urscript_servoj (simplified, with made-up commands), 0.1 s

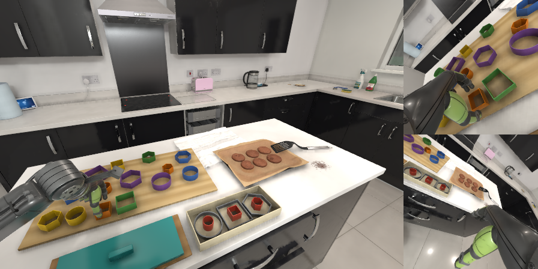R joints 84 55 -42 106 -88 95 -170, 448 -230 1198, 0 0 -100, 76 65 0, 96, tips 15 -12 123, 21 106 124, 4 106 125, -13 107 122, -28 104 102. L joints 123 125 -110 137 49 -93 61, 254 515 1002, -1 0 -100, -60 -80 0, 52, tips 15 -13 124, 24 -80 126, 7 -80 125, -10 -40 66, -21 -39 60. Torso joints 444. Base. Camera 99 48 1443, 76 46 -46, 52 -86 0
right: servoj([1.4627, 0.9651, -0.7418, 1.8554, -1.5302, 1.6592, -2.9703])
right: rq_move(0)
right: set_thumb([0.015, -0.012, 0.123])
right: set_index([0.021, 0.106, 0.124])
right: set_middle([0.004, 0.106, 0.125])
right: set_ring([-0.013, 0.107, 0.122])
right: set_little([-0.028, 0.104, 0.102])
left: servoj([2.1519, 2.1785, -1.9201, 2.3958, 0.8612, -1.6164, 1.0638])
left: rq_move(117)
left: set_thumb([0.015, -0.013, 0.124])
left: set_index([0.024, -0.080, 0.126])
left: set_middle([0.007, -0.080, 0.125])
left: set_ring([-0.010, -0.040, 0.066])
left: set_little([-0.021, -0.039, 0.060])
set_torso([0.444])
set_base([0.000, 0.000, 0.0000])

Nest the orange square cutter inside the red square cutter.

left: servoj([2.1363, 2.1894, -1.9562, 2.3949, 0.8295, -1.5802, 1.0775])
left: rq_move(122)
left: set_thumb([0.015, -0.016, 0.124])
left: set_index([0.024, -0.077, 0.126])
left: set_middle([0.007, -0.077, 0.125])
set_base([0.000, 0.000, 0.0001])
